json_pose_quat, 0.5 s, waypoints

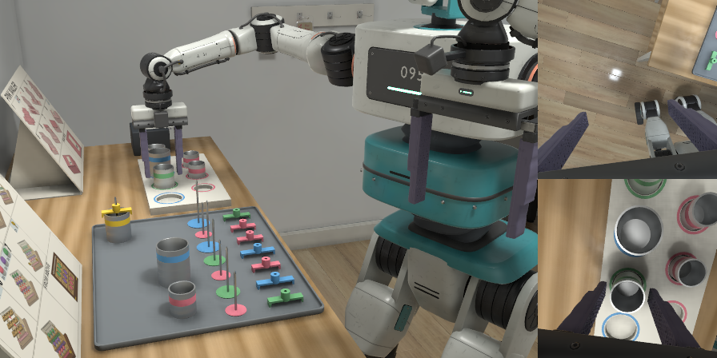R 287 -622 858, 0 0 -100, -91 41 0, 67. L 362 247 1056, 0 0 -100, 0 -100 0, 128. Base. Camera 991 607 1351, -61 -71 -35, -76 65 -1
{"right": {"position": [0.287, -0.622, 0.858], "rotation": [0.001, 0.543, -0.840, 0.000], "gripper": 0.067}, "left": {"position": [0.362, 0.247, 1.056], "rotation": [0.000, -1.000, 0.000, 0.000], "gripper": 0.128}, "base": [0.000, 0.000, 0.000]}

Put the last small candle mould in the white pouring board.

{"right": {"position": [0.301, -0.594, 0.908], "rotation": [0.000, 0.543, -0.840, 0.000]}}
